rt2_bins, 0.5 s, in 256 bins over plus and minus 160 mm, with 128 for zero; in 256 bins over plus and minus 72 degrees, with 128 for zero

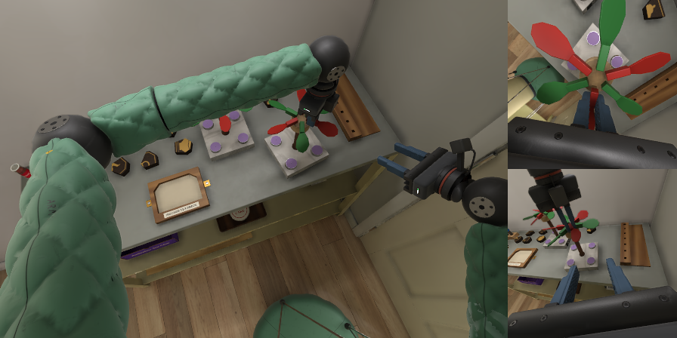R 570 -138 1102, 72 51 -47, 58 -81 0, 47. L 701 27 1069, -1 -1 -100, 82 -57 0, 10. Base. Camera 280 160 1696, 41 4 -91, -2 -100 -5

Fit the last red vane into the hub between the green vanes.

0 128 128 128 128 128 128 147 127 128 120 129 127 128 254 128 128 128
